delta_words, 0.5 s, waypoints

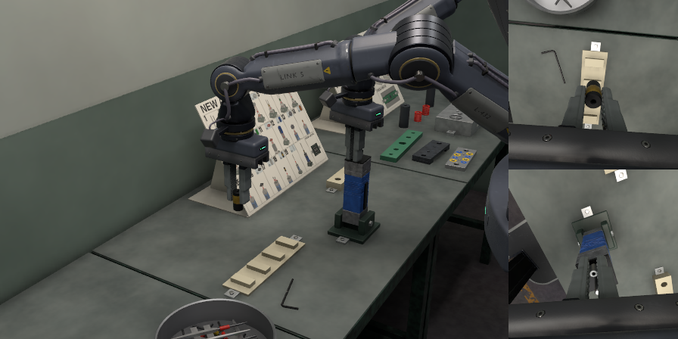R 211 521 1241, 0 100 0, -67 0 74, 9. L -38 511 1030, 0 100 0, -83 0 55, 18. Base. Camera 721, -1 41 91, 100 2 0

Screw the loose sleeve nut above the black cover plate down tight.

R left 2 away 4 cw 31 open 15 L right 0 close 6 B500500500
